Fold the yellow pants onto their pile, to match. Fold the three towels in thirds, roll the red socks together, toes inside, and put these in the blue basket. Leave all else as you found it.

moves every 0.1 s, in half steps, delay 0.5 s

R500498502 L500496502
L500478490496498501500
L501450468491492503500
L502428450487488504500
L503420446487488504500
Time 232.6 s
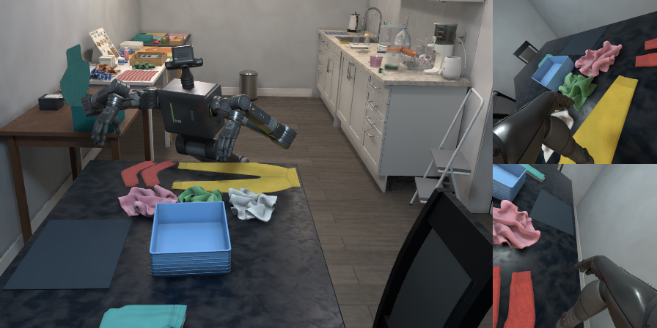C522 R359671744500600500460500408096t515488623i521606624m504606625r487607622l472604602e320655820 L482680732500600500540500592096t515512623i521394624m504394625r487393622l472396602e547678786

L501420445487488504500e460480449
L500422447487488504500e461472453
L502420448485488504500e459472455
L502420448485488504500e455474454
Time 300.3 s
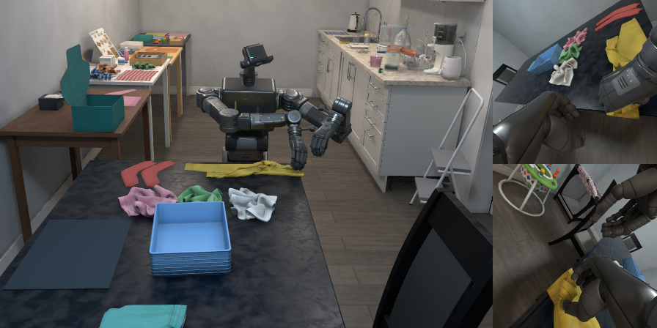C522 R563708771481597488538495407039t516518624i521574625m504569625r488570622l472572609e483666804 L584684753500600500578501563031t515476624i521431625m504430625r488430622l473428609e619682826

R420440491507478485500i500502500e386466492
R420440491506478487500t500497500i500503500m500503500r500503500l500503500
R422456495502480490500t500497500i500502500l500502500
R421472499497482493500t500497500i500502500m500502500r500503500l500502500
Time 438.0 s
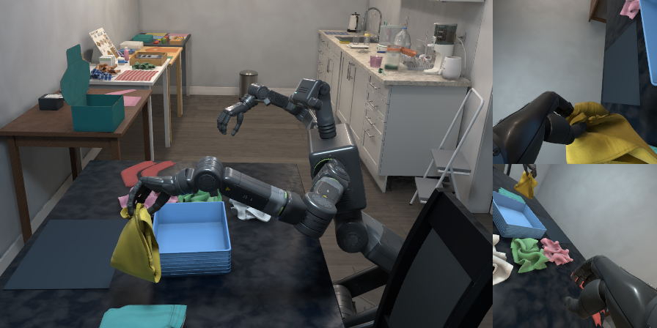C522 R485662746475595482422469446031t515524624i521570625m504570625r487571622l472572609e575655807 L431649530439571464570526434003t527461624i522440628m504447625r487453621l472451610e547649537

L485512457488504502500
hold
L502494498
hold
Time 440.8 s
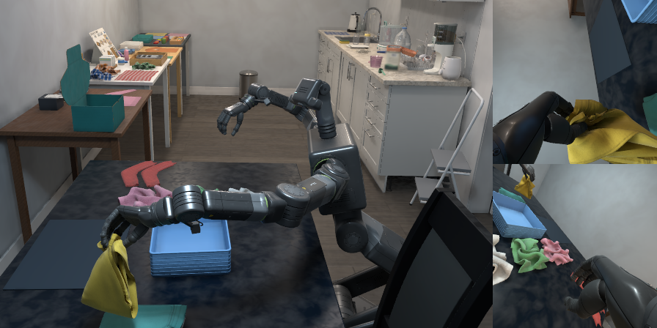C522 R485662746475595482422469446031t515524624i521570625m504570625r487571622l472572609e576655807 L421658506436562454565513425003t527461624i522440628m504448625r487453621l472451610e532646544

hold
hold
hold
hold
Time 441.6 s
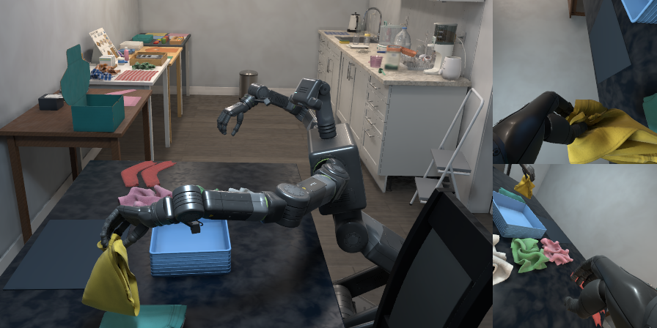C522 R485662746475595482422469446031t515524624i521570625m504570625r487571622l472572609e576655807 L421658506436562454565513425003t527461624i522440628m504448625r487453621l472451610e532646544

hold
hold
hold
hold
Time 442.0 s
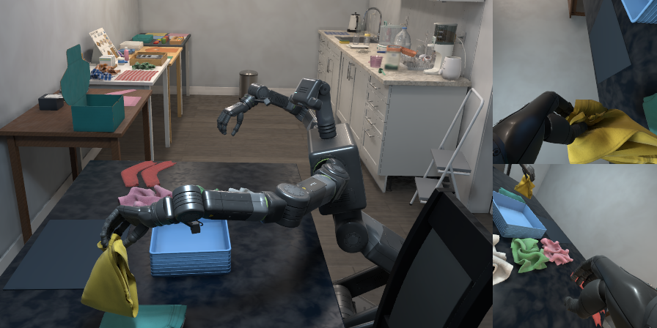C522 R485662746475595482422469446031t515524624i521570625m504570625r487571622l472572609e576655807 L421658506436562454565513425003t527461624i522440628m504448625r487453621l472451610e532646544

hold
hold
hold
hold
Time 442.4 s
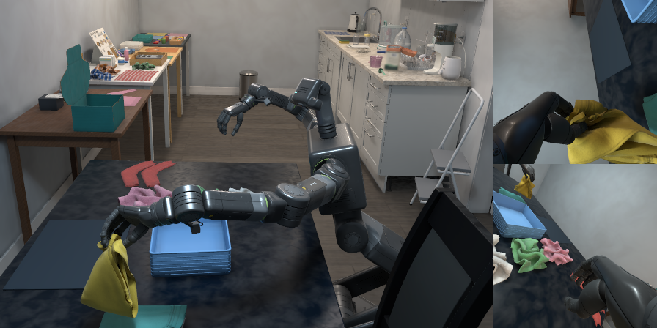C522 R485662746475595482422469446031t515524624i521570625m504570625r487571622l472572609e576655807 L421658506436562454565513425003t527461624i522440628m504448625r487453621l472451610e532646544

hold
L498496498507496505500
L495496495513494510500
L493498493518492513500
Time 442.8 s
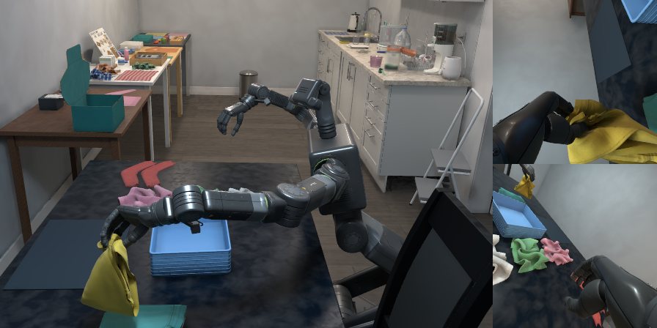C522 R485662746475595482422469446031t515524624i521570625m504570625r487571622l472572609e576655807 L421658506436562454565513425003t527461624i522440628m504448625r487453621l472451610e532646544

L493498495518492513500i498519493
L493498495518492513500
L493496493518492515500
L493498493518492515500
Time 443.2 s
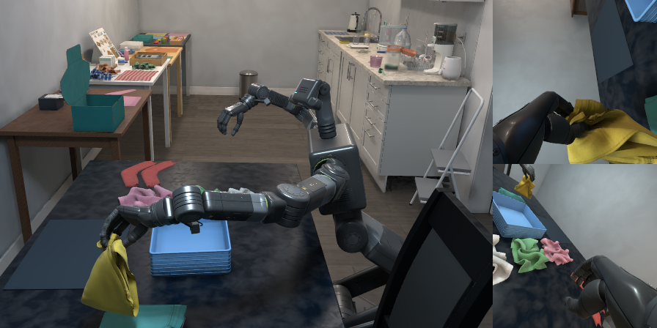C522 R485662746475595482422469446031t515524624i521570625m504570625r487571622l472572609e576655807 L421657505435562455566516427003t527461624i522440628m504448625r487453621l472451610e532646544

L493498493518494515500
L493498493518492513500
L493498495518492513500
L493496495518492513500
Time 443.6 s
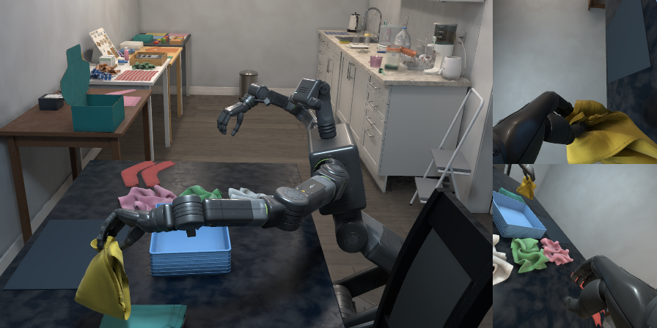C522 R485662746475595482422469446031t515524624i521570625m504570625r487571622l472572609e576655807 L419658504432561459568531434003t526461624i521439628m504447625r487453621l472451610e531649544

L493498493516492515500
L493498495516492515500
L493498495518492515500e492524501
L493496495518492513500e491524505
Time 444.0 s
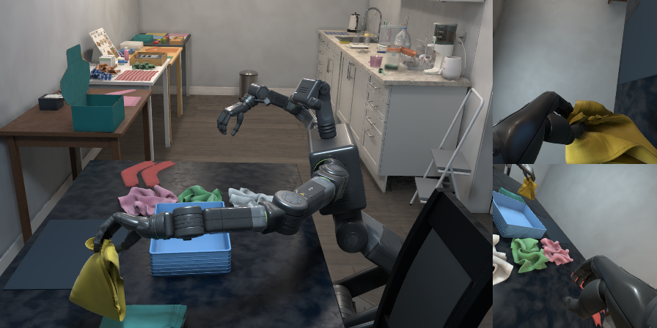C522 R485662746475595482422469446031t515524624i521570625m504570625r487571622l472572609e576655807 L417658502429560463568546442003t526461624i521439628m504447626r487453621l472451610e531652544

L493500495518492513500e489526504
L493498495518492513500e489520504
L493498495518492515500e487522506
L493496495518492515500e487522508
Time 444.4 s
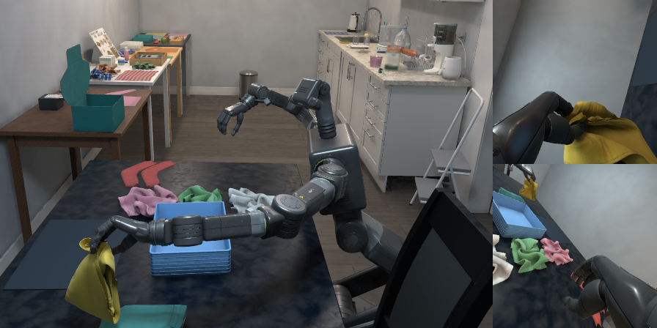C522 R485662746475595482422469446031t515524624i521570625m504570625r487571622l472572609e576655807 L415658501425557466566559452004t525461624i521439628m504447626r487453621l472451610e530654544

L493498495518492513500e487520508
L493500495518492513500e485520508
L491498494518492515500e484520512
L493496493518492515500e484518512
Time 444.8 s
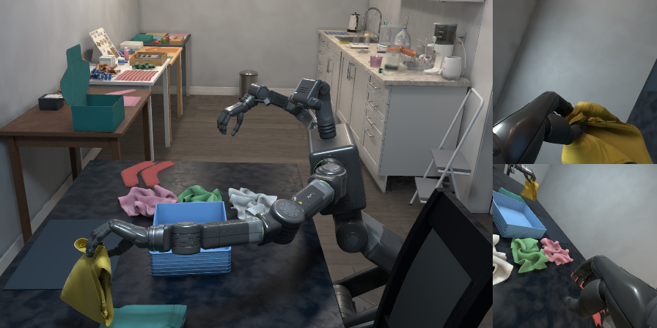C522 R485662746475595482422469446031t515524624i521570625m504570625r487571622l472572609e576655807 L412659499422554470562570464004t524461624i521439628m504446626r487453621l472451610e529659545

L493498495516492513500e484516514
Le489512508
L500496502504498503500
hold
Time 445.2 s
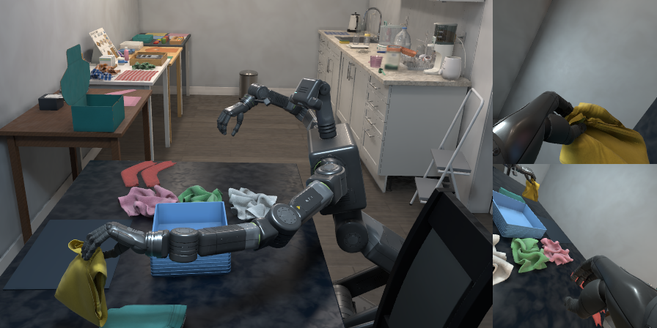C522 R485662746475595482422469446031t515524624i521570625m504570625r487571622l472572609e576655807 L410659498418550472557579477004t524461625i521439628m504446626r487453621l472451610e526663547

hold
hold
hold
hold
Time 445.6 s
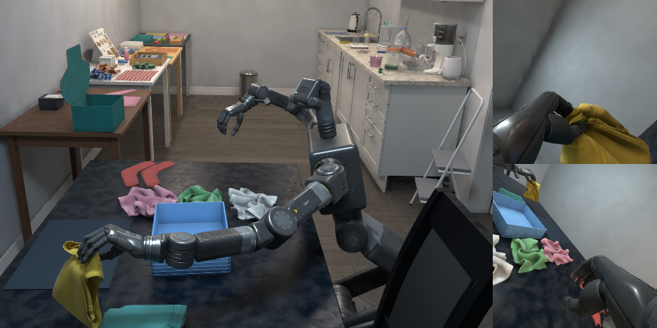C522 R485662746475595482422469446031t515524624i521570625m504570625r487571622l472572609e576655807 L409659497416547473552585487004t524462625i521439628m504446626r487453621l472451610e524666549

hold
hold
hold
hold
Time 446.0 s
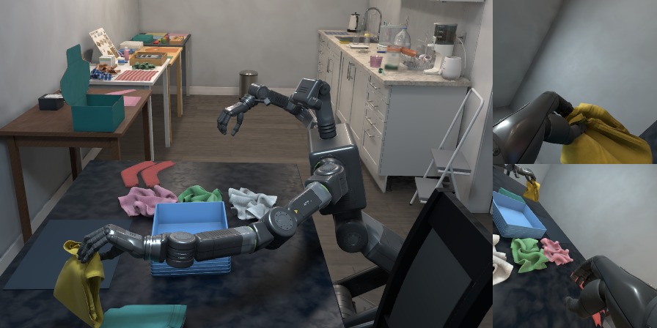C522 R485662746475595482422469446031t515524624i521570625m504570625r487571622l472572609e576655807 L409659497416547473552585488004t524462625i521439628m504446626r487453621l472451610e524667549

hold
hold
hold
hold
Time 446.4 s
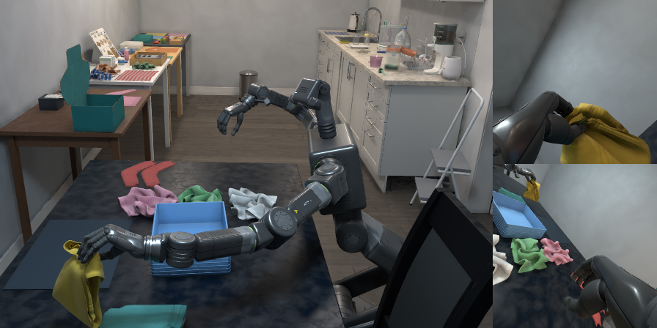C522 R485662746475595482422469446031t515524624i521570625m504570625r487571622l472572609e576655807 L409659497416547473552585488004t524462625i521439628m504446626r487453621l472451610e524667549

hold
hold
hold
hold
hold
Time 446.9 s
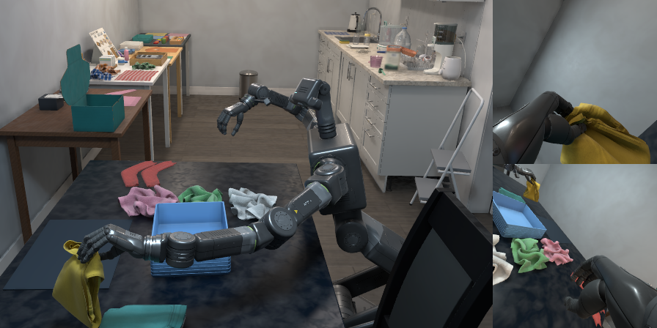C522 R485662746475595482422469446031t515524624i521570625m504570625r487571622l472572609e576655807 L409659497416547473552585488004t524462625i521439628m504446626r487453621l472451610e524667549

hold
hold
hold
hold
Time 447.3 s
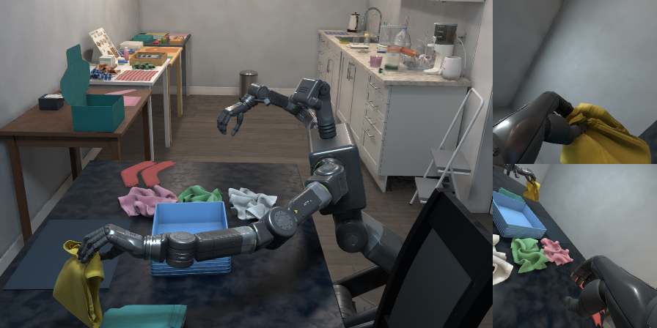C522 R485662746475595482422469446031t515524624i521570625m504570625r487571622l472572609e576655807 L409659497416547473552585488004t524462625i521439628m504446626r487453621l472451610e524667549

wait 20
L503506505493500495500
L503518507484502487500
L503524507481502483500
L501524506481502483500
L501524506479500482500
L501524506479500482500
L503522507481502483500
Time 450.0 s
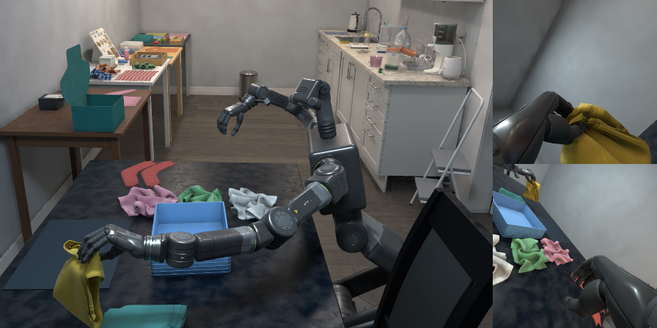C522 R485662746475595482422469446031t515524624i521570625m504570625r487571622l472572609e576655807 L409660497417548472553584486004t524462625i521439628m504446626r487453621l472451610e524667549

L505520509481502483500
L511514510479506482500
L518504513479510480500
L522498514481512479500
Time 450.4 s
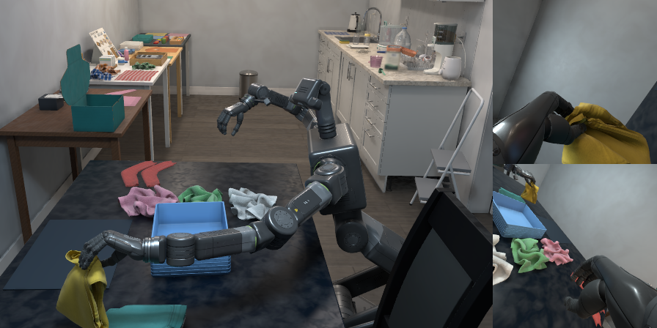C522 R485662746475595482422469446031t515524624i521570625m504570625r487571622l472572609e576655807 L409666497423554466562574475004t524462625i521439628m504446626r487453621l472451610e524666548

L522496516481512479500
L522498516481510479500
L522498516483510479500
L524496512488506486500
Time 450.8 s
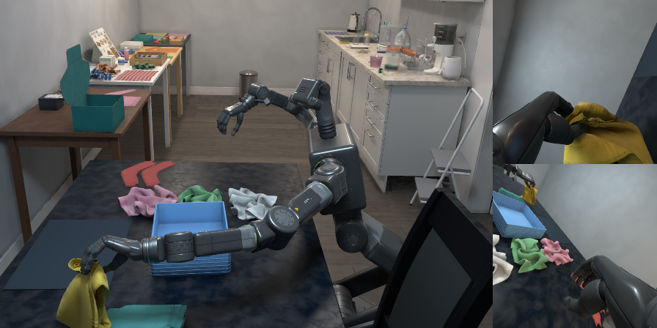C522 R485662746475595482422469446031t515524624i521570625m504570625r487571622l472572609e576655807 L409671499429558459570561464004t524462625i521440628m504446626r487453621l472451610e526665547

L526496512
L528496513
L528496515
L528496515500502500500
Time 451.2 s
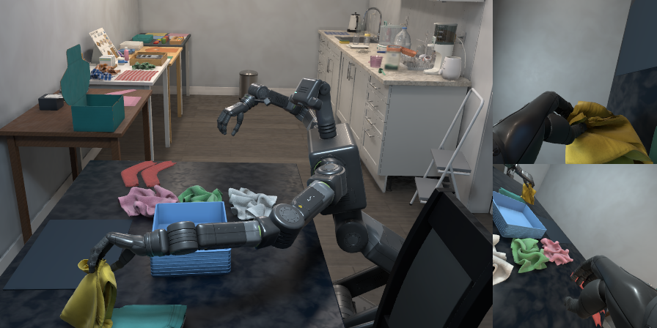C522 R485662746475595482422469446031t515524624i521570625m504570625r487571622l472572609e576655807 L413672501435562457575545451004t525462625i521440627m504447626r487453621l472451610e529662545

L526496514
L516496511
L507496505
hold
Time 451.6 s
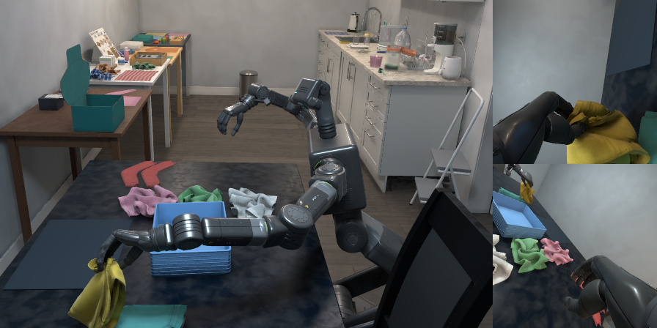C522 R485662746475595482422469446031t515524624i521570625m504570625r487571622l472572609e576655807 L418672503438564455576537447003t525462625i521440627m504447626r487453621l472451610e535661541

hold
hold
hold
hold
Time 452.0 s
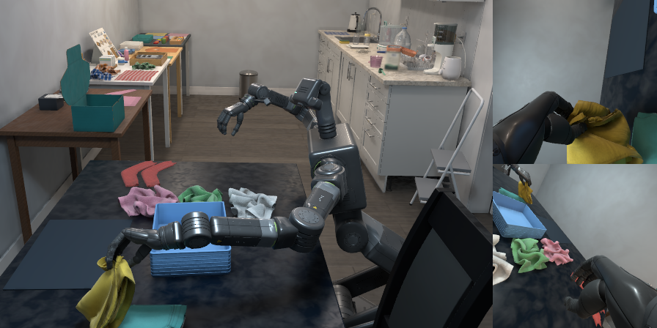C522 R485662746475595482422469446031t515524624i521570625m504570625r487571622l472572609e576655807 L423672505437564455576537447003t525462625i521440627m504447626r487453621l472451610e542661538

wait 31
L504496503
L511494510
L517494517
L521494520
L521494522
L521492522
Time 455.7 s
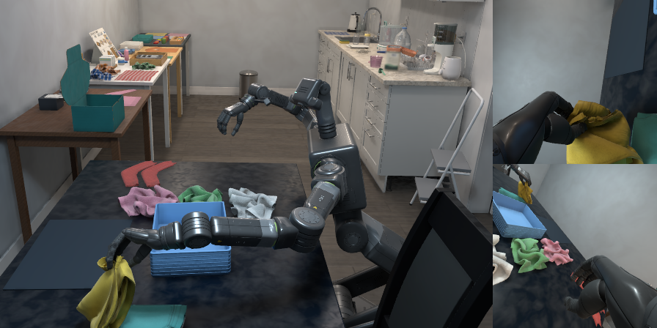C522 R485662746475595482422469446031t515524624i521570625m504570625r487571622l472572609e576655807 L423672506437564456576537446003t525462625i521440627m504447626r487453621l472451610e542661538

L521494522
L521494522502500500500
L521494520
L514494514
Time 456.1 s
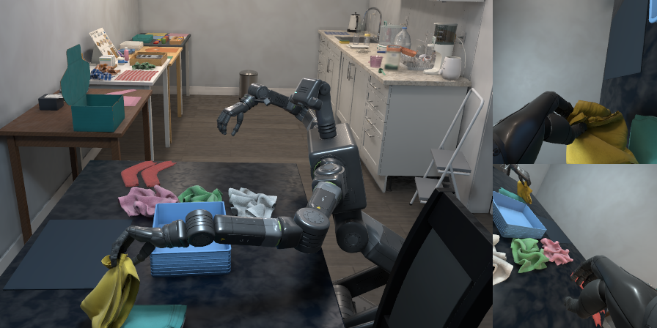C522 R485662746475595482422469446031t515524624i521570625m504570625r487571622l472572609e576655807 L425672508437564455576537446003t525462625i521440627m504447626r487453621l472451610e546661537

hold
hold
hold
hold
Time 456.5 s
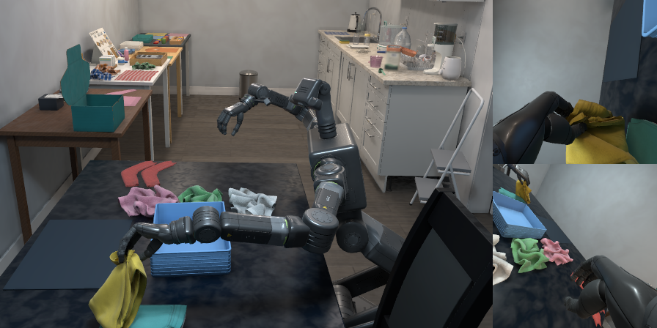C522 R485662746475595482422469446031t515524624i521570625m504570625r487571622l472572609e576655807 L429671512437564456576537447003t525462625i521440627m504447626r487453621l472451610e551660535

hold
hold
hold
L502494500
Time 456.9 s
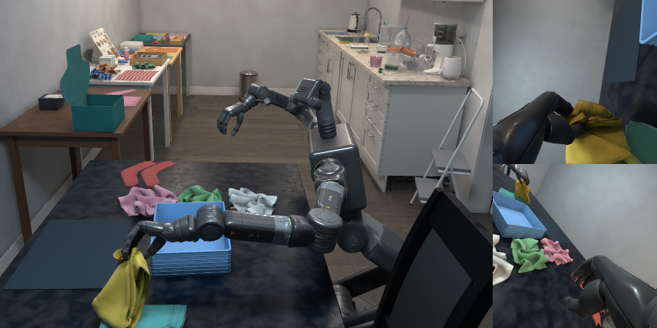C522 R485662746475595482422469446031t515524624i521570625m504570625r487571622l472572609e575655807 L430671513437564456576538447003t525462625i521440627m504447626r487453621l472451610e553660535

hold
hold
hold
hold
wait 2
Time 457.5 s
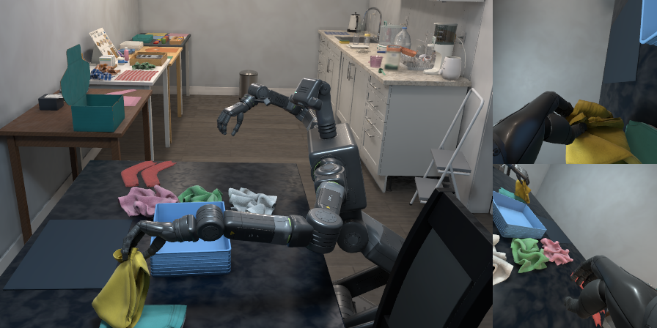C522 R485662746475595482422469446031t515524624i521570625m504570625r487571622l472572609e575655807 L430671513437564456576538447003t525462625i521440627m504447626r487453621l472451610e553660535

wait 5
L498484498498498500500
L493472495
L491464494
L489468494
L478478484498498502500e470494509
L468492474497496506500
L463498468499494508500
L461500467499496508500
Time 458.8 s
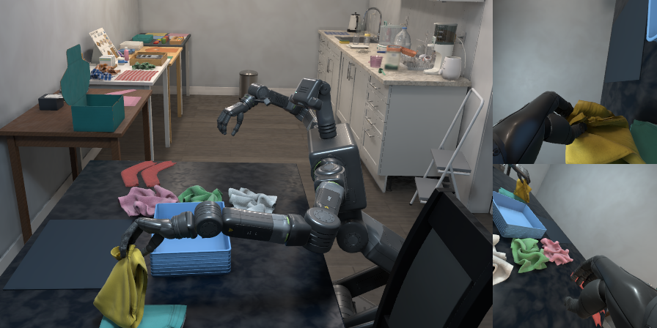C522 R485662746475595482422469446031t515524624i521570625m504570625r487571622l472572609e576655807 L429668512438564455576537447003t525462625i521440627m504447626r487453621l472451610e552660535

L461500467498496510500
L461500467498494510500
L463500468499494508500
L462498470497494508500
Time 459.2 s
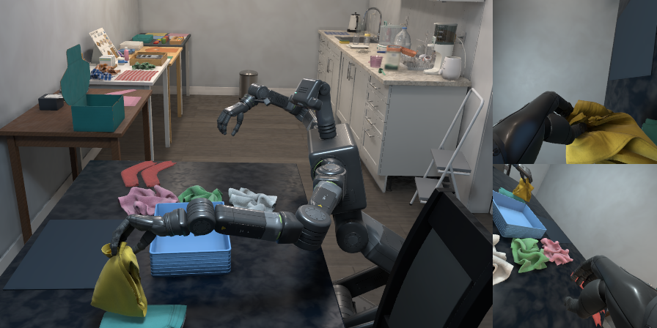C522 R485662746475595482422469446031t515524624i521570625m504570625r487571622l472572609e575655807 L424665508437563454577538448003t525462625i521440627m504447626r487453621l472451610e545659537

L468498473497496508500
L474496475497496508500
L479498480499496506500
L487500492e438464555
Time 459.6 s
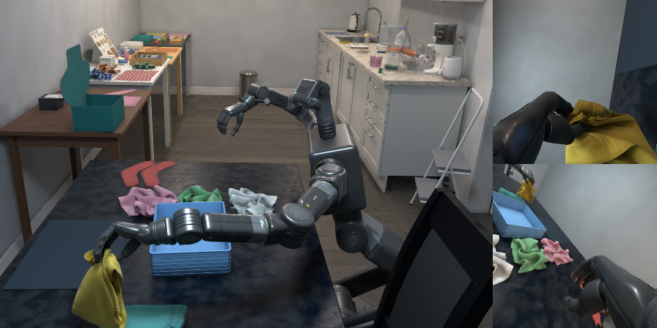C522 R485662746475595482422469446031t515524624i521570625m504570625r487571622l472572609e575655807 L415665501435559451576543451003t525462625i521440627m504447626r487453621l472451610e535660541

L496500501
hold
L504498501
hold
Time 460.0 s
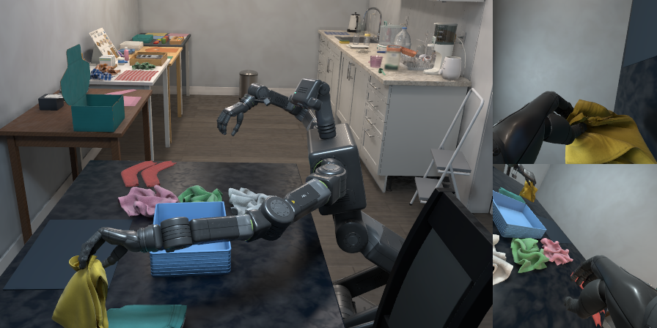C522 R485662746475595482422469446031t515524624i521570625m504570625r487571622l472572609e575655807 L409666495434555449575546453003t525462625i521440627m504447626r487453621l472451610e522659550

hold
Le492488509
hold
hold
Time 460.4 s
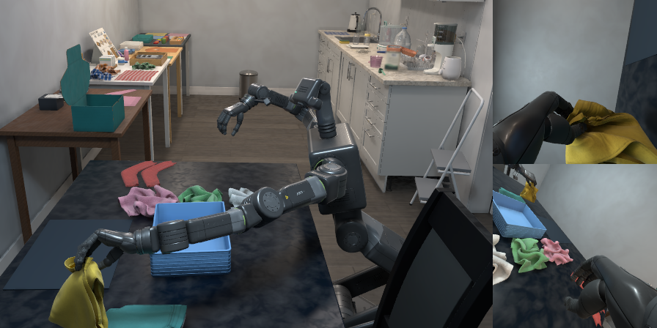C522 R485662746475595482422469446031t515524624i521570625m504570625r487571622l472572609e576654807 L407666495434555448575546453003t525462625i521440627m504447626r487453621l472451610e514655557

hold
hold
hold
hold
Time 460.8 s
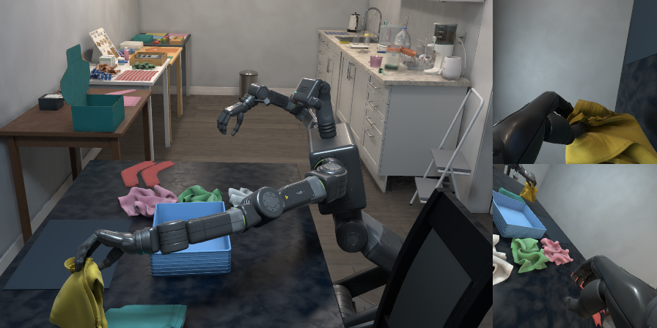C522 R485662746475595482422469446031t515524624i521570625m504570625r487571622l472572609e576654807 L407666495434555448575546453003t525462625i521440627m504447626r487453621l472451610e514654557

hold
hold
hold
hold
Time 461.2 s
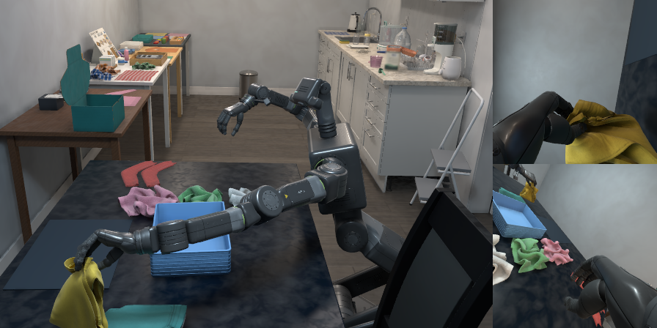C522 R485662746475595482422469446031t515524624i521570625m504570625r487571622l472572609e576654807 L407666495434555448575546453003t525462625i521440627m504447626r487453621l472451610e514653558

hold
hold
hold
hold
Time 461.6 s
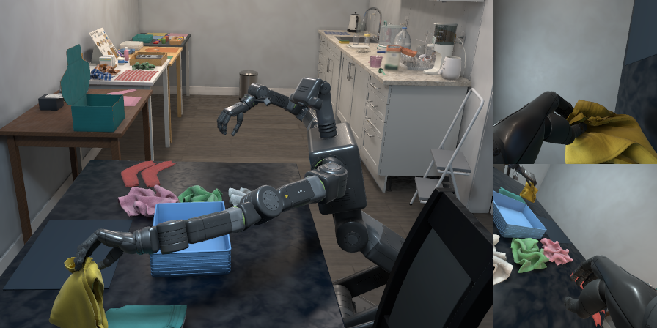C522 R485662746475595482422469446031t515524624i521570625m504570625r487571622l472572609e576654807 L407666495434555448575546453003t525462625i521440627m504447626r487453621l472451610e514653558

hold
hold
hold
hold
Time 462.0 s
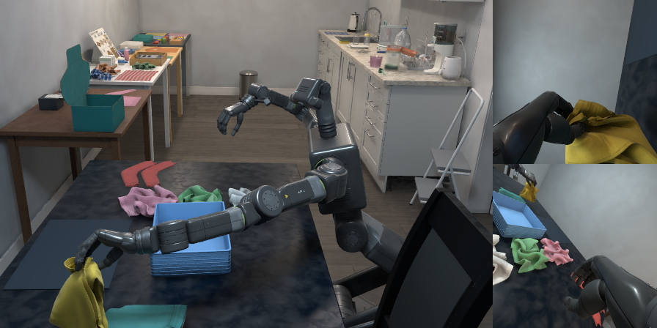C522 R485662746475595482422469446031t515524624i521570625m504570625r487571622l472572609e576654807 L407666495434555448575546453003t525462625i521440627m504447626r487453621l472451610e514653558

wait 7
L502504500501500504500
L500514498503496507500
L499520496505496509500
L498518498505496509500e510538489
L507516505502498502500e533560469
L516514517498502498500
L522508524495504495500
L524510528495506495500
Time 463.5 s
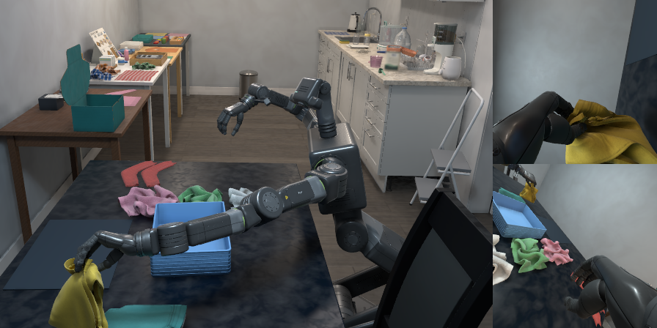C522 R485662746475595482422469446031t515524624i521570625m504570625r487571622l472572609e576654807 L407668494434554448575548454004t525462625i521440627m504447626r487453621l472451610e514655557

L523508530495508491500
L524504526500508490500
L527500523502508488500
L527500521502508486500
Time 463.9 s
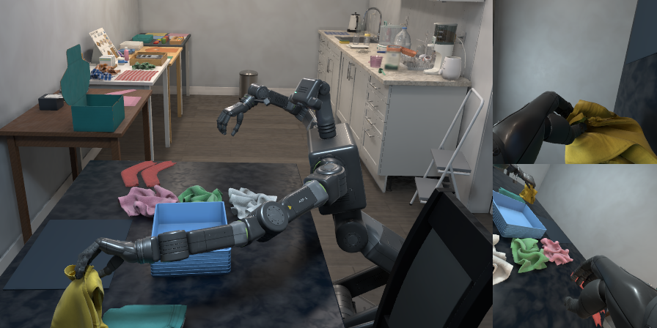C522 R485662746475595482422469446031t515524624i521570625m504570625r487571622l472572609e576655807 L407672495433553448574551456004t525462625i521440627m504447626r487453621l472451610e520665552

L527500521500510486500
L527500521500510488500
L528502517502506490500
L529502511
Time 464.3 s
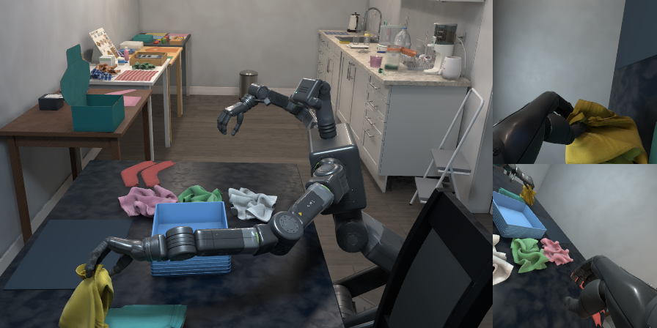C522 R485662746475595482422469446031t515524624i521570625m504570625r487571622l472572609e576655807 L412675500434556450575545452004t525462624i521440627m504447626r487453621l472451610e529669546

L530502505
L532504505
L532504505
L532504505
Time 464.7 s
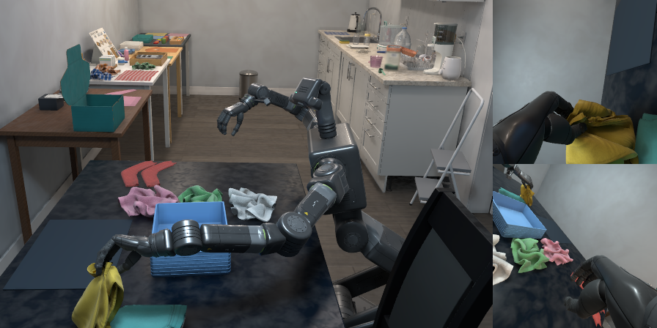C522 R485662746475595482422469446031t515524624i521570625m504570625r487571622l472572609e576655807 L417676504437562454576539448003t525462625i521440627m504447626r487453621l472451610e534668542

L523502506
hold
hold
hold
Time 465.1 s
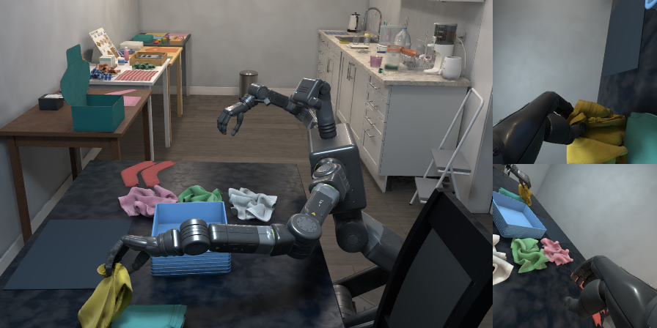C522 R485662746475595482422469446031t515524624i521570625m504570625r487571622l472572609e576655807 L422677506438564455576537447003t525462625i521440627m504447626r487453621l472451610e541667539

hold
hold
hold
hold
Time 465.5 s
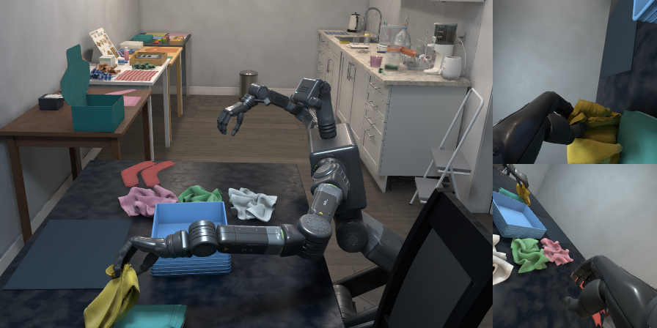C522 R485662746475595482422469446031t515524624i521570625m504570625r487571622l472572609e576654807 L427678506438564455576537447003t525462625i521440627m504447626r487453621l472451610e547666537

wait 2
L516502499
L531508495
L542510493
L542510493
L540512492498502500500
L537514494500502500500
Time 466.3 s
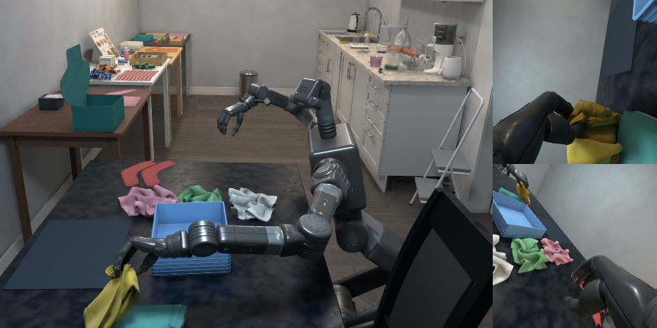C522 R485662746475595482422469446031t515524624i521570625m504570625r487571622l472572609e576655807 L427678506438564455576537447003t525462625i521440627m504447626r487453621l472451610e547666537

L537516494508500503500
L535520494515496505500
L532522491517494507500
L528518492517494507500
